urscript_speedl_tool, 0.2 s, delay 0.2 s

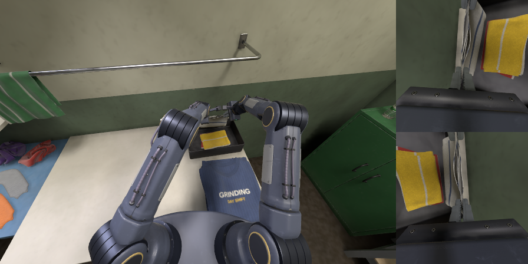R 179 609 675, -32 80 51, -14 -57 81, 4. L 44 606 652, 12 80 59, 14 57 -81, 5. Base. Head 0 49. Camera 1603, 0 75 66, 100 0 0

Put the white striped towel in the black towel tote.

speedl(in_tool([-0.018, -0.108, 0.068, 0.24, 0.00, 0.05]), a=5) # right
rq_move(245) # right
speedl(in_tool([-0.016, 0.108, 0.072, -0.25, 0.02, -0.07]), a=5) # left
rq_move(243) # left
set_base([0.000, 0.000, 0.00])
set_head([0.00, 0.00])
